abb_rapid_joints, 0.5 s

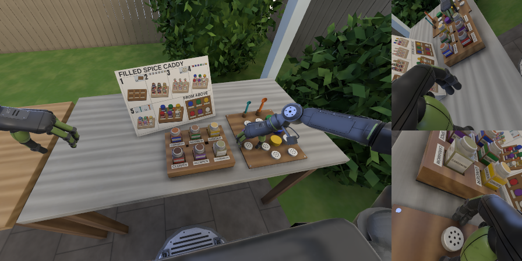R joints 68 72 -92 93 119 -47 -67, 426 -320 14, 0 1 -100, 34 94 1, 59, tips 16 9 124, 24 84 125, 6 84 125, -10 40 67, -21 39 59. L joints 75 76 -64 98 119 -82 -58, 411 333 212, -1 0 -100, -17 99 0, 61, tips 15 -9 125, 24 -85 126, 6 -85 125, -10 -40 66, -21 -39 60. Torso joints 455. Base. Head -11 50. Camera 96 -13 572, 63 -12 -77, -19 -98 0
T_ROB_R: MoveAbsJ [68.2,71.9,-91.8,93.5,118.8,-47.1,-67.4], vmax, fine, tool0;
T_ROB_R: g_MoveTo 59.5;
T_ROB_R: Set_thumb [16.0,9.3,124.4];
T_ROB_R: Set_index [23.6,83.8,125.1];
T_ROB_R: Set_middle [6.1,83.7,125.1];
T_ROB_R: Set_ring [-9.9,40.4,66.6];
T_ROB_R: Set_little [-21.4,39.1,59.3];
T_ROB_L: MoveAbsJ [74.8,75.8,-64.0,98.0,119.4,-82.2,-57.8], vmax, fine, tool0;
T_ROB_L: g_MoveTo 60.9;
T_ROB_L: Set_thumb [15.1,-8.8,124.7];
T_ROB_L: Set_index [24.1,-84.6,125.5];
T_ROB_L: Set_middle [6.2,-84.8,125.5];
T_ROB_L: Set_ring [-9.6,-40.4,66.0];
T_ROB_L: Set_little [-21.4,-38.8,59.6];
Set_torso [455.3];
Set_base [0.0,0.0,0.0];
Set_head [-10.9,50.0];

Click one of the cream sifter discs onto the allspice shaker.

T_ROB_R: MoveAbsJ [68.1,72.2,-91.5,93.9,118.9,-47.2,-67.4], vmax, fine, tool0;
T_ROB_R: g_MoveTo 42.6;
T_ROB_R: Set_thumb [14.9,16.3,124.4];
T_ROB_R: Set_index [23.5,73.7,125.1];
T_ROB_R: Set_middle [6.0,73.9,125.1];
T_ROB_R: Set_ring [-9.9,40.6,66.2];
T_ROB_R: Set_little [-21.4,39.2,59.9];
T_ROB_L: MoveAbsJ [74.8,75.9,-63.9,98.2,119.4,-82.2,-57.8], vmax, fine, tool0;
T_ROB_L: g_MoveTo 61.1;
T_ROB_L: Set_thumb [15.1,-8.4,124.7];
T_ROB_L: Set_index [24.2,-84.7,125.5];
T_ROB_L: Set_middle [6.2,-85.7,125.4];
T_ROB_L: Set_ring [-9.6,-40.5,65.5];
T_ROB_L: Set_little [-21.2,-38.8,59.7];
Set_head [-10.7,50.0];
